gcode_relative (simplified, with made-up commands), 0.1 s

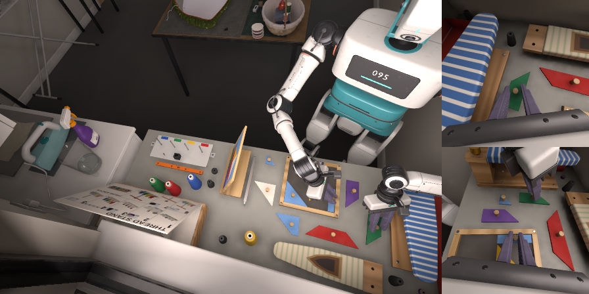R 455 114 33, -17 55 -82, 96 29 0, 14. L 451 291 32, 31 34 -89, 74 -67 0, 30. Base. Camera 848 33 1013, -27 -40 -88, -65 75 -14

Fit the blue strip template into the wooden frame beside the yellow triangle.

T1 G91 G1 X0.0 Y0.2 Z-0.4 A0.0 B0.0 C0.0 S7.0
T2 G91 G1 X-0.1 Y0.4 Z-1.1
